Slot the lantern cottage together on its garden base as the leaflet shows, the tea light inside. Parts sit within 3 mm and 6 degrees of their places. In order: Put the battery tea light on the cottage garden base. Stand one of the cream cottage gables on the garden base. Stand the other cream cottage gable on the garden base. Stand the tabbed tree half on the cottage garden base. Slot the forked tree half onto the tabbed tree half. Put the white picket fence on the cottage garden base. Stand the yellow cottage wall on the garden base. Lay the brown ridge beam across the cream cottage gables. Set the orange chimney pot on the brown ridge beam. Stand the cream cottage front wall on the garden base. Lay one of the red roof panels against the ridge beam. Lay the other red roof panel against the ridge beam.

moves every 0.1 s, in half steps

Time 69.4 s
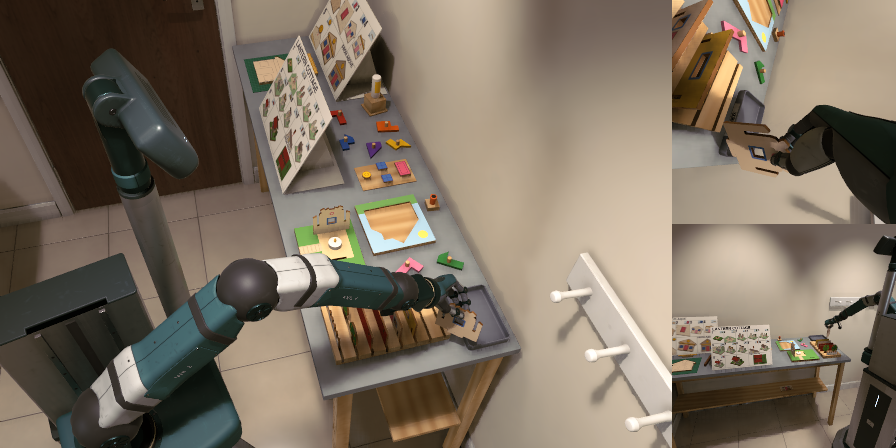C549 R571782427561575476537499593000t516540624i521554625m505554625e466692378

B554502528
R500498500 B550502526
B545501523
B541501519
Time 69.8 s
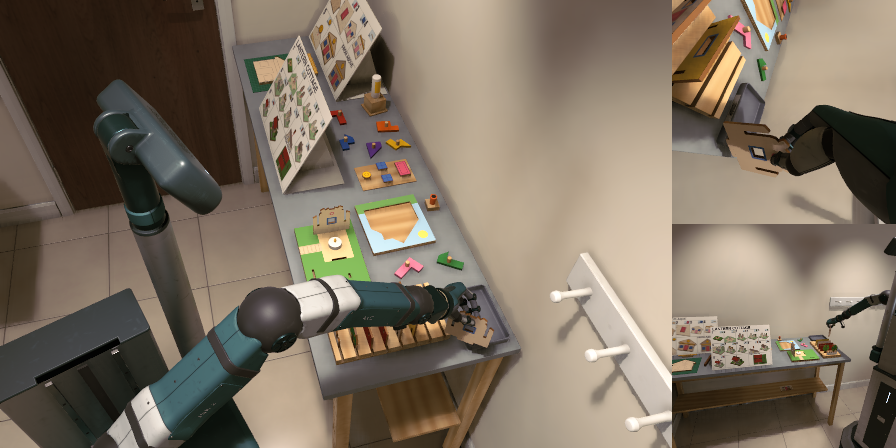C549 R576782422563575481530499595000t516540624i521554625m505554625e475692365

R500500500 B536501518
R500500500 B531501516
B526501512
B521501509
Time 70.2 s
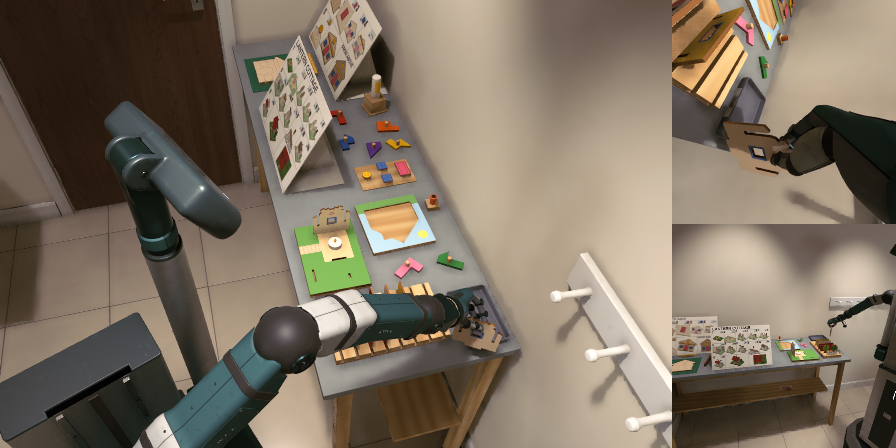C549 R580782419564575484525499597000t516540624i521554625m505554625e481692357

B515501506
B509500504
B504500503
B500500511
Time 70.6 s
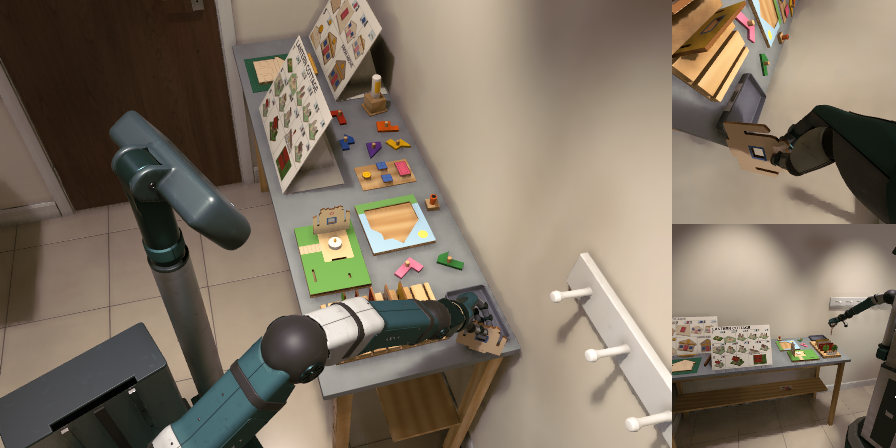C549 R582782417564575485524499597000t516540624i521554625m505554625e484692354

B499500525
B500500543
R497500503 B500500557
B500500567
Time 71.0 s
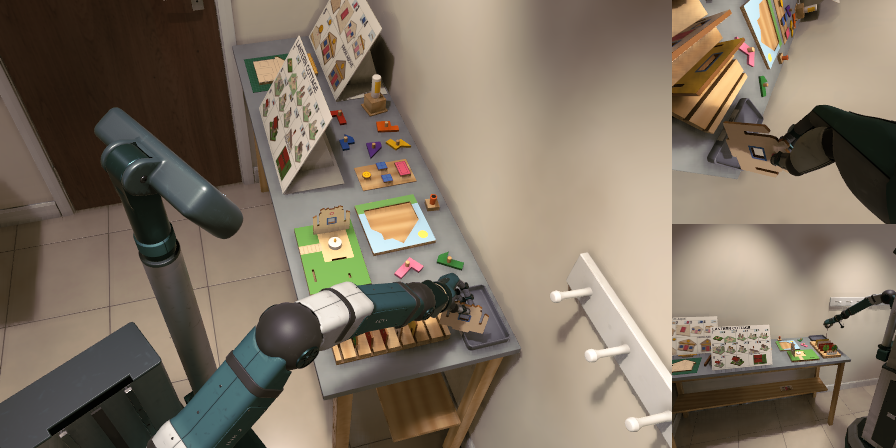C549 R571782434565575491514499599000t516540624i521554625m505554625e480692361

B500500572
B500500572
R499498498 B500500568
B500500559
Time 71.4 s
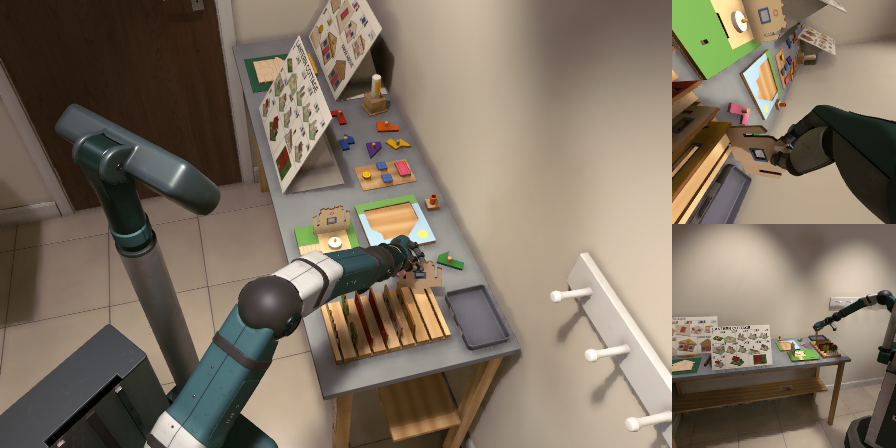C549 R547782463566575505494499600000t516540624i521554625m505553624e472692373

B499500548
R502500499 B499501532
B500501515
R503500496
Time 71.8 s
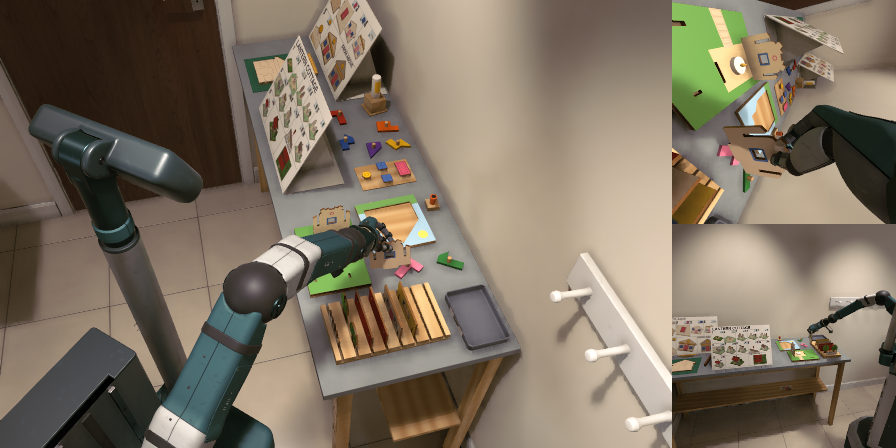C549 R532782475565575511483499599000t516540624i521554625m505554625e467692378

R503498496
hold
hold
hold
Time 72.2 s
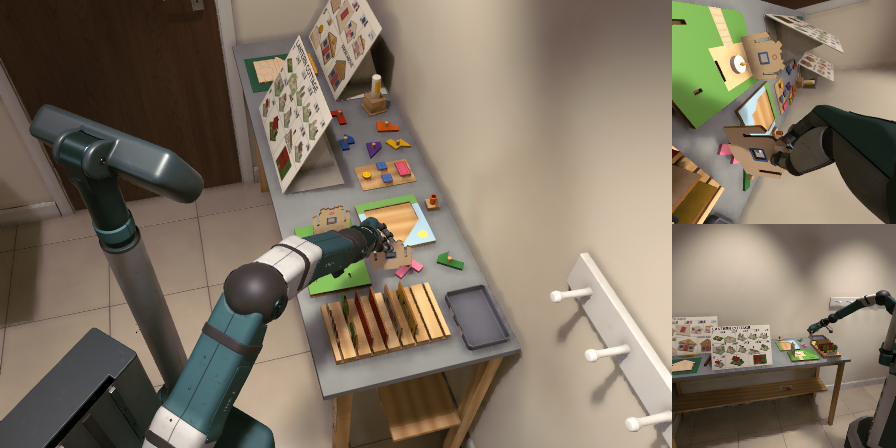C549 R532782475565575511484499599000t516540624i521554625m505554625e467692378

B501500501
B509500508
B522500521
R502500499 B535501531
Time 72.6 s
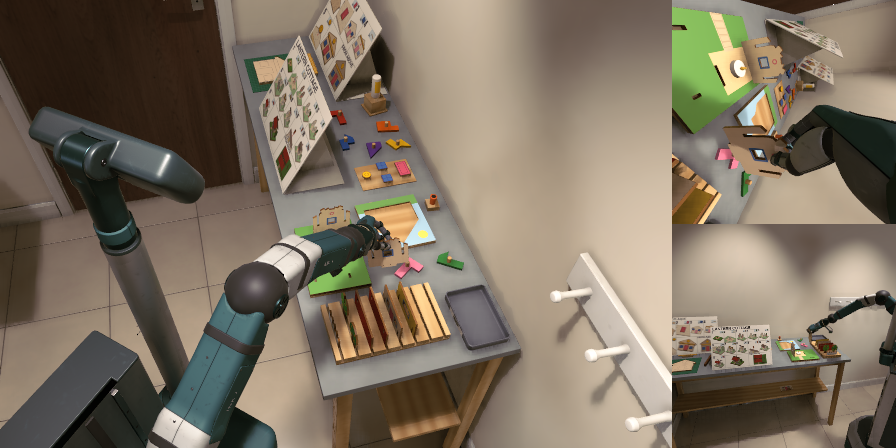C549 R530782477565575513480499598000t516540624i521554625m505554625e469692378

B539501531
R500500500 B532500524
B515500510
R496498500
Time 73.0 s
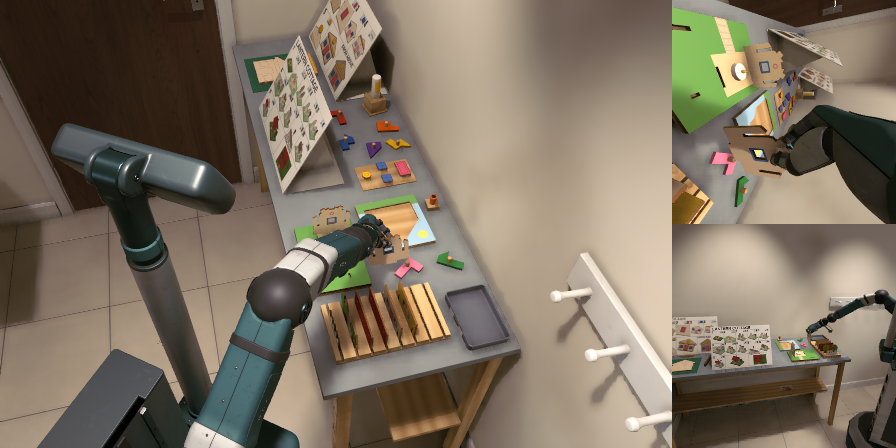C549 R532782478563575518474499596000t516540624i521554625m505554625e477692375

R497498499
hold
hold
R500500500
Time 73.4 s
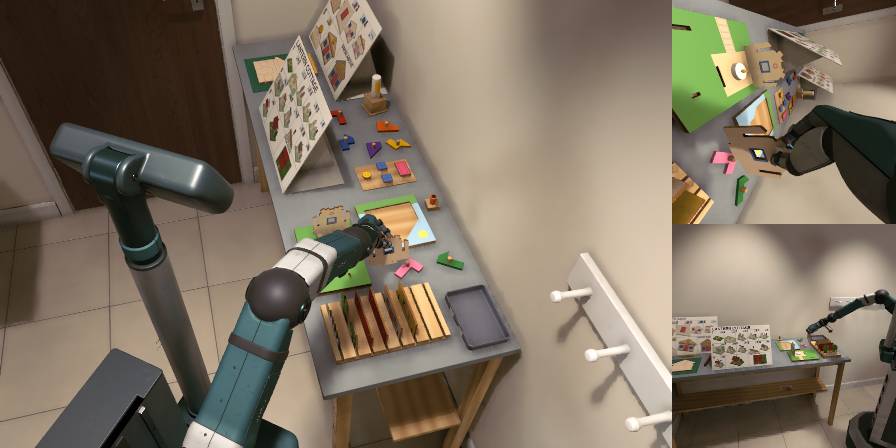C549 R531782478563575518474499596000t516540624i521554625m505554625e476691375

hold
hold
hold
R487496505501500502500
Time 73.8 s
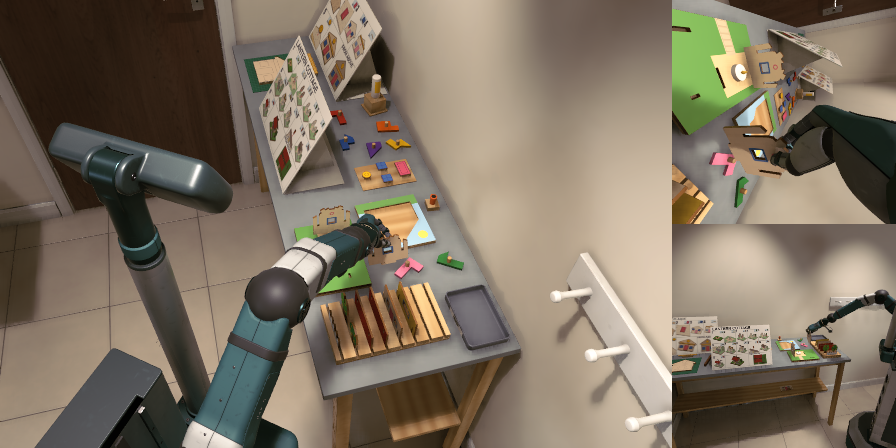C549 R531782478563575518474499596000t516540624i521554625m505554625e476692375

R472494510500498504500
R452490520500496506500
R435486526499496509500
R419488534500494511500
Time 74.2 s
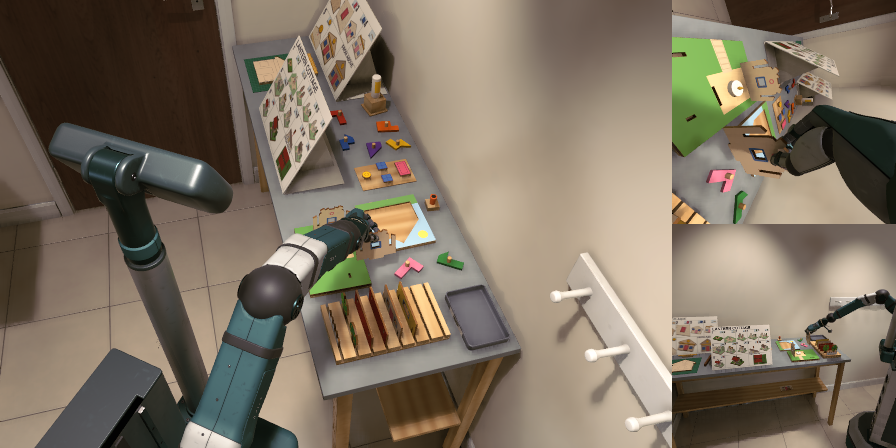C549 R522780482560578519471498596000t516540624i521554625m505554625e473691376

R411496537500494513500
R418522532500496511500
R433544527499496509500
R454554519498496507500
